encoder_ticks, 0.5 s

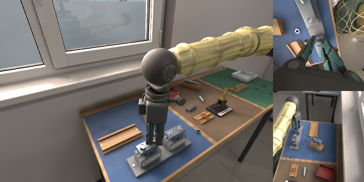R joints 107 26 88 123 -74 -86 -147, 514 62 111, -1 0 -100, -89 45 0, 28. Torso joints 477. Camera 238 228 465, 80 -31 -51, -36 -93 -1
3265,2346,3047,3450,1206,1067,376,28,477

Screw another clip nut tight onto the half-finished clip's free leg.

3254,2346,3048,3453,1195,1065,237,28,476
